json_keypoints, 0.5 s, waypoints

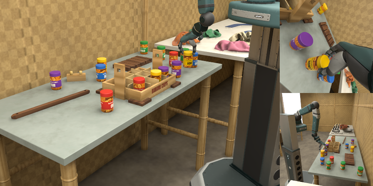R 119 -401 123, -28 -19 -94, 55 -83 0, 46, tips 15 15 124, 21 77 126, 4 76 125. Base. Camera 1158 1019 572, -43 -83 -37, -89 46 -1
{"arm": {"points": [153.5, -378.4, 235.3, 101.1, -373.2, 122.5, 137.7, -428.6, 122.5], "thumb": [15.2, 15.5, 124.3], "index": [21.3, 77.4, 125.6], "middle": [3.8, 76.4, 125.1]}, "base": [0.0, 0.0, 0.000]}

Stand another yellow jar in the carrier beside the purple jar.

{"arm": {"points": [203.9, -363.5, 328.8, 155.9, -370.9, 216.0, 190.0, -410.1, 216.0], "thumb": [15.3, 25.2, 123.4], "index": [21.1, 70.3, 124.3], "middle": [4.7, 73.4, 124.1]}}
